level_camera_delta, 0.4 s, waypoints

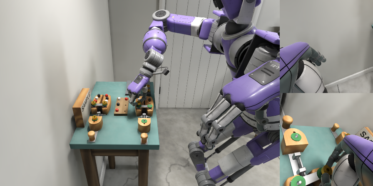R -7 513 738, 0 100 0, -76 0 -65, 6, tips 18 32 106, 18 61 108, 7 44 63, -10 42 56. L 172 241 266, 0 100 0, 99 0 17, 96, tips 15 12 123, 21 -106 124, 4 -106 125, -13 -107 122. Base. Camera 573, 0 52 85, 100 0 0

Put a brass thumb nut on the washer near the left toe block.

R501505500500500500494t500504498i501493497m500500500r500500501 L500500500 B500500500
